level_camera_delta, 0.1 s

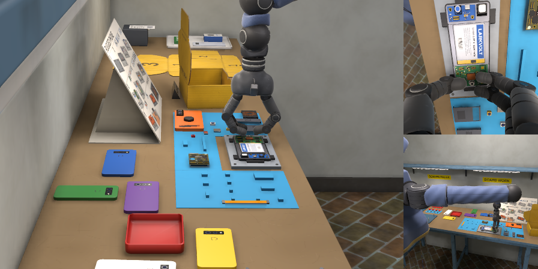R 145 590 1707, 0 100 -1, -100 0 8, 16, tips 0 -20 159, 15 19 161, -15 18 160. Base. Camera 622, 1 33 94, 100 -3 0

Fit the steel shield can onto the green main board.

R500497500500500500499t500501500i500500500m500501500 B500500500
